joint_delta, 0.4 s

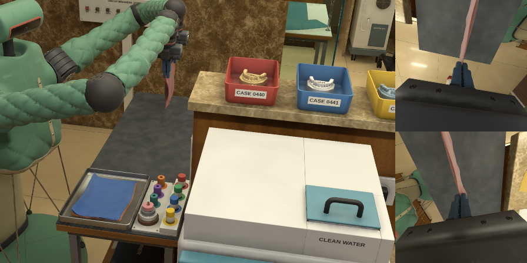R joints 109 0 -81 96 110 -97 -6, 553 292 188, 0 0 -100, 97 24 0, 2. L joints 142 79 -112 126 114 -107 -28, 513 439 189, 0 -1 -100, -97 -24 0, 2. Torso joints 451. Base. Camera 1360 -1413 998, -32 81 -49, 92 39 4

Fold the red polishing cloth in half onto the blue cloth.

R501554505538509490487498 L504439489502527543545498 T499 B500500500
